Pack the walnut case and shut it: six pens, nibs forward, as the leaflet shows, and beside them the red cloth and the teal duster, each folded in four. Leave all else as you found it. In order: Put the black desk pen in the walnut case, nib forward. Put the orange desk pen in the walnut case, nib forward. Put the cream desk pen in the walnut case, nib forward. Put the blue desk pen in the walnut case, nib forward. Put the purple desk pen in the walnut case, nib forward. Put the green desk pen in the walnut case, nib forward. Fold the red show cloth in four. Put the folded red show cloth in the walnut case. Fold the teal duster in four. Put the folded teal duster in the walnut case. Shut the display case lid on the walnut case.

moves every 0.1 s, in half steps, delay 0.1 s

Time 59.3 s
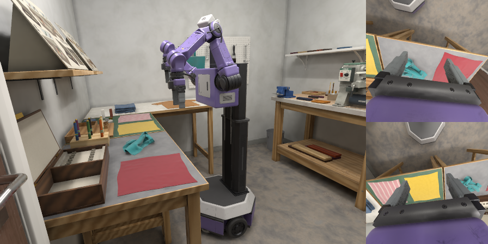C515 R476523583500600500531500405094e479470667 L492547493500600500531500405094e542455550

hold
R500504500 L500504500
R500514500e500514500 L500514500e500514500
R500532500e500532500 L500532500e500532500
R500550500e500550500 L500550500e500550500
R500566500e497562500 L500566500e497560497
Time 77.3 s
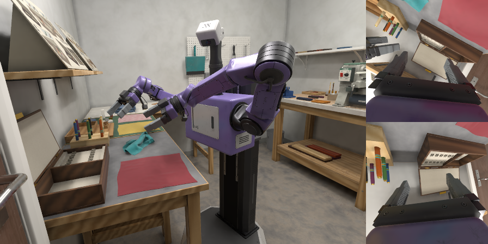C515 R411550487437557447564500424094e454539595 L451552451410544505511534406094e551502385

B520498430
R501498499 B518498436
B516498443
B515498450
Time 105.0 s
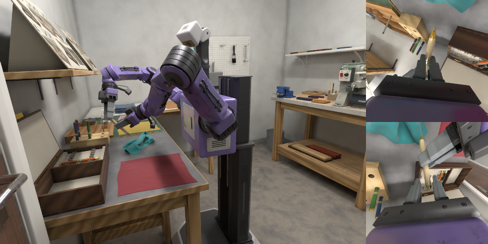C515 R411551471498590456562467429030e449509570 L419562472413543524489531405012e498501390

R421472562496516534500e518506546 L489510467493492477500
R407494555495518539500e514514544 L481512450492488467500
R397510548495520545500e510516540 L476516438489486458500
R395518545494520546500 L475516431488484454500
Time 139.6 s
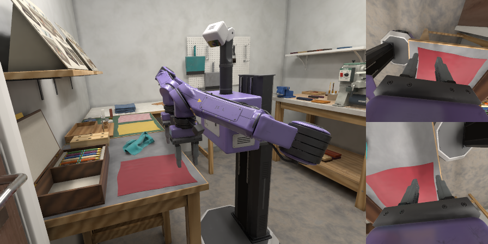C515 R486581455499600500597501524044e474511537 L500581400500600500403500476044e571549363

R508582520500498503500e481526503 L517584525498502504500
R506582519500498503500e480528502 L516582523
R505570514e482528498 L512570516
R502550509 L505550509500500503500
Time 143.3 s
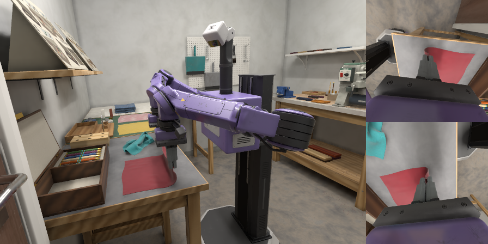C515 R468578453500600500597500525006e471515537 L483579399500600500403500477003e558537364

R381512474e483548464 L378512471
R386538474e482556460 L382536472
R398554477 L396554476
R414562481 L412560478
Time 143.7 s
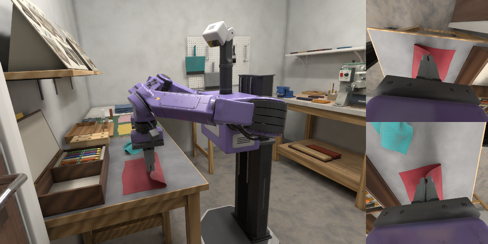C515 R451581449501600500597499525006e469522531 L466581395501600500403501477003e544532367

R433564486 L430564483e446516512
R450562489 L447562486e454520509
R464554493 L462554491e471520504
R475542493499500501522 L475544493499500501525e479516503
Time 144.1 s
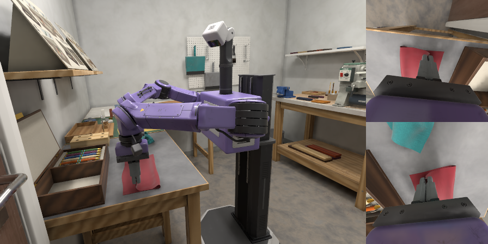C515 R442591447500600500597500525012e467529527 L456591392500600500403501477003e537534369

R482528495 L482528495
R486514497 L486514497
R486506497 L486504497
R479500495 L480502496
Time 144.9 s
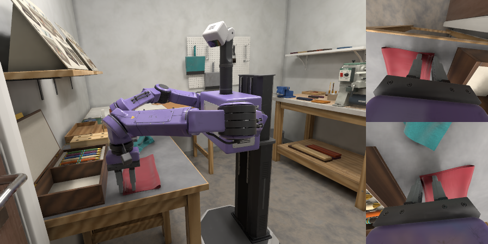C515 R434591445500600500597500525028e468533522 L448592390501600500403500474031e530534371

R543390526e505436541 L500436503500444500500
R573384539e506422560 L521446511500412500503
R578404540e507428561 L535464511500388500500
R565428533 L539478513500374500504
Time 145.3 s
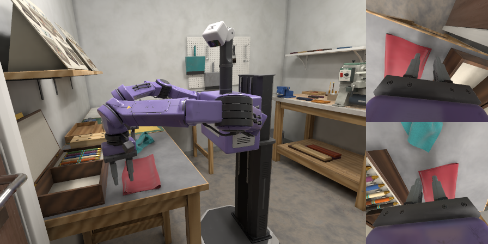C515 R441576449500600499597501525028e469524529 L450585391500600500417500444036e531529373

R542456522 L542484513500370500500e538470495
L543484515500368500500e538470497
R511490506501500499500 L543484515500368500500e538470497
L540484514500372500504e537470502
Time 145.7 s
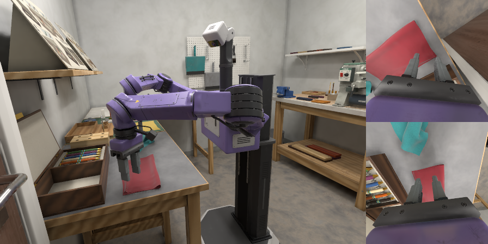C515 R447571452500600500597500525028e470519533 L456582393500600500478500403044e537524372

L535486511500390500500
L528490510500414500500
L517494506500446500500
hold
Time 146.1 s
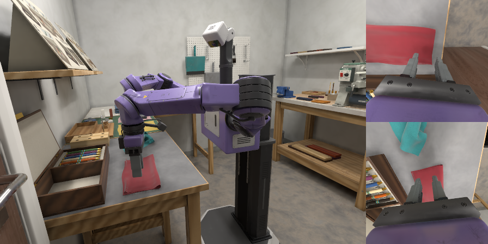C515 R447571452500600500597500525028e470519533 L460581395500600500519500402044e541521373

L504498502
hold
hold
hold
R497496514 L501518499503500500500
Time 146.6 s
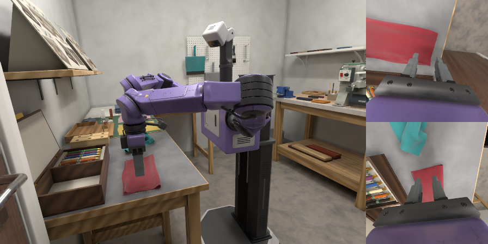C515 R447571452500600500597500525028e470519533 L461580395500600500524500403044e542520373

R493492531500500500504 L500538497506500500500
R486482562500498500500 L500562494507500502500
R479476590500496500503e488486584 L499574496507500502500
R474468614e488486606 L500568497
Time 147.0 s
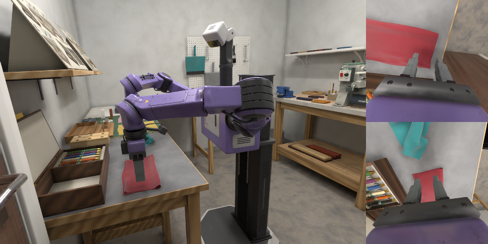C515 R445569458500600500597500526035e469517539 L461587394499600503524503403044e542523371

R472466626500494500503 L501558499
R470462633 L500542500e498520491
R470462633500494500500 L501530501
R470464633501494499500 L500518503
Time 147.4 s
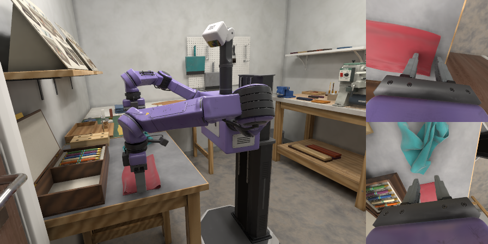C515 R440563479499600499596501528038e468516557 L461595394499600504524504403044e541526370

R472466626501494499504e514500601 L500510506500500500492
R477472605e513504583 L498504510
R481478580 L497504511503500500490
R488488549 L497504514
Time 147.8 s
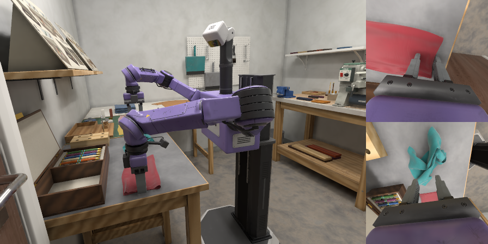C515 R437559494500600499595500530042e470516570 L461596395499600504524504403025e541526370

L497504514504500502491
R498498510 L496504517506500500500
L496504517506500500493
L496504517508500500500
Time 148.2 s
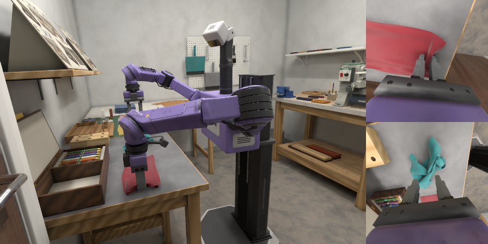C515 R436558497500600500595500530042e471516572 L460596397498600507524507403009e540526370

L496504517508500500495
L495504515507500502495
L495504513
L497504508
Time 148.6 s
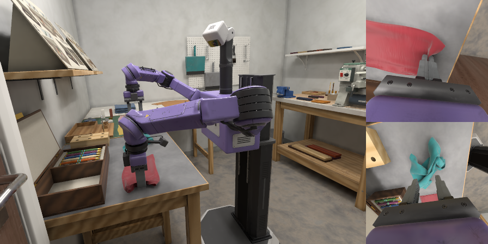C515 R436558497500600500595500530042e471516572 L459596399498599510524510403004e540527370

hold
L500504503500500500490
L500502503
L498492507499500499500
L498480513494500497500
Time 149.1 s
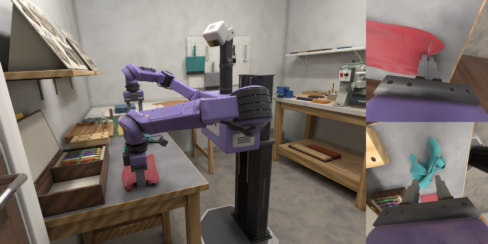C515 R436558497500600500595500530042e471516572 L459596400497599510524510403004e540526370

L495460521489500497500e484474518
L495442527486500497500
L495440527486500497500
L493446522487500498500
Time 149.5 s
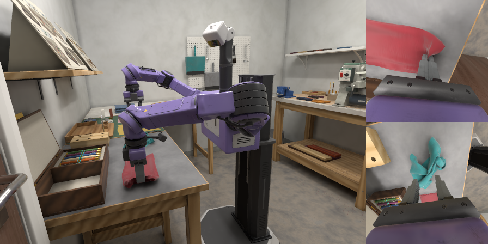C515 R436558497500600500595500530042e471516572 L459589403499600504524504403003e537522373

L497464514
hold
L500492503
L501498501499500499500
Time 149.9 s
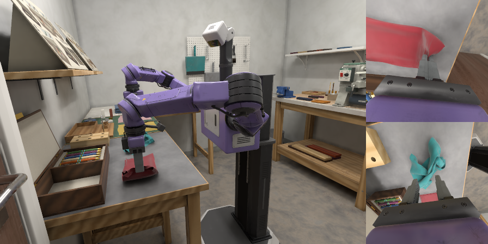C515 R436558497500600500595500530042e471516572 L458585405500600500524501403003e536519375

hold
hold
hold
L495490518
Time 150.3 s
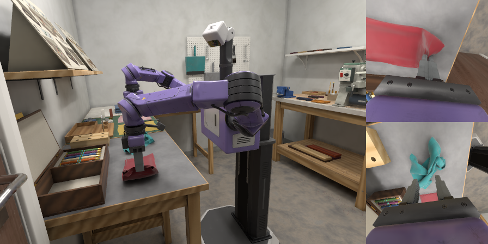C515 R436558497500600500595500530042e471516572 L458585405500600500524500403003e536518376

L490478536
L481462569
L476452595e460464548
L471460616e448464559
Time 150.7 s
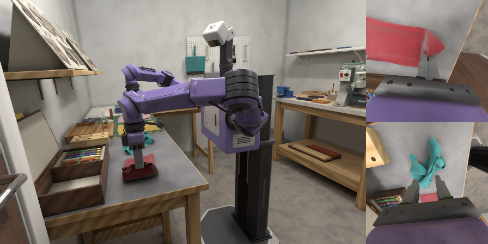C515 R436558497500600500595500530042e471516572 L457581410500600500524500403003e532515380

L470478628e439470564
L469508629e433480566
L469532626e431490566
L472550615e434500561
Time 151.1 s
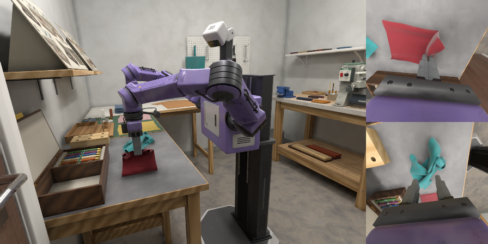C515 R436558497500600500595500530042e471516572 L452578429501600499524499403003e523511390

L474560599e438508554
L481562580e447514543
L486562562e456518532
L490552545
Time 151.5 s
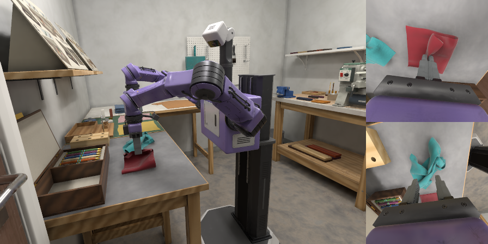C515 R436558497500600500595500530042e471516572 L448588444501600500524499403003e514512397

L493542531501498501527
L495528521
L497516514
L497506514
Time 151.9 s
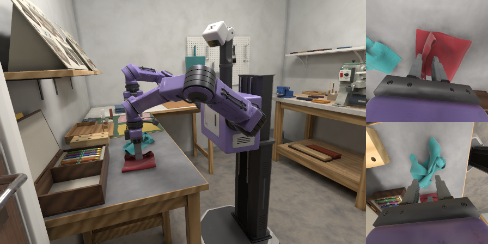C515 R436558497500600500595500530042e471516572 L447593448500600500525500403030e511514400

L496502520
L493500534
L489498548
L486486556
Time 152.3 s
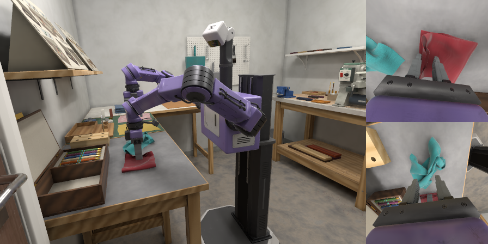C515 R436558497500600500595500530042e471516572 L446593451500600500525500403030e509514402

L486470553500500500503e483496537
L497452514
L510440464500502500504
L521446413
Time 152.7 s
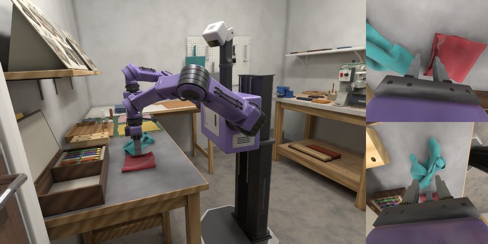C515 R436558497500600500595500530042e471516572 L445589458500600500525500403038e508512406

L529458381e566490418
L534470366500500500500e572500410
L534476363500500500506e573508411
L531482382e565510426
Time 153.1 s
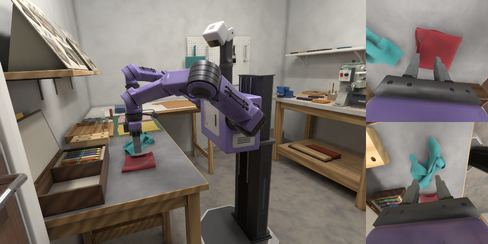C515 R436558497500600500595500530042e471516572 L449582441500600500524500403044e518511393

L524486408e550510446
L517492441
hold
hold
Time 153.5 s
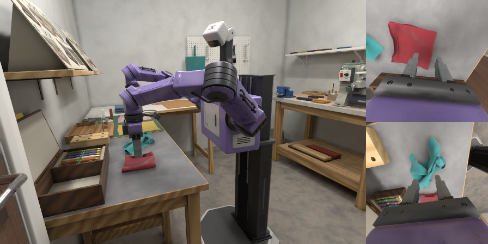C515 R436558497500600500595500530042e471516572 L452580427500600501524501403044e525512386

hold
hold
hold
L494520505504502502500
L490540509508506503500
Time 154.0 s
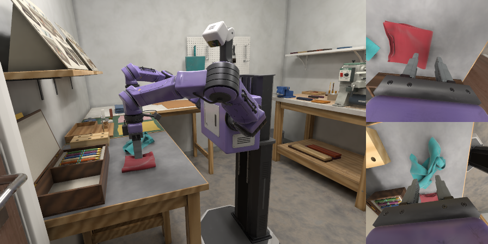C515 R436558497500600500595500530042e471516572 L452581427500600500524500403044e525512386

L487560512510506502500
L488568511510506502500
L493564507507504502500
L496554504e488528490
